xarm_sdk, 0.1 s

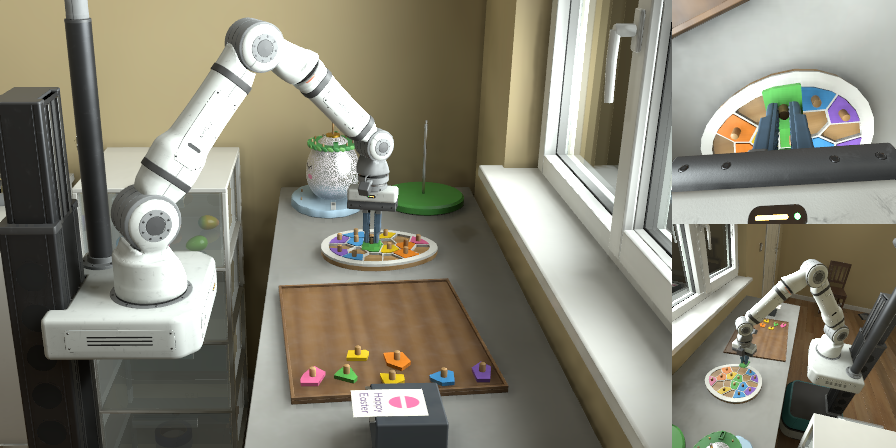R 523 256 75, 0 -1 -100, -98 19 0, 11. Camera 407 -1610 809, 2 94 -35, 100 -2 0
arm.set_servo_cartesian([522.8, 256.2, 74.8, 179.8, -0.5, -100.8])
arm.set_gripper_position(83)

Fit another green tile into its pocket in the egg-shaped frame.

arm.set_servo_cartesian([528.1, 271.5, 65.5, 179.7, 0.0, -97.8])
arm.set_gripper_position(0)
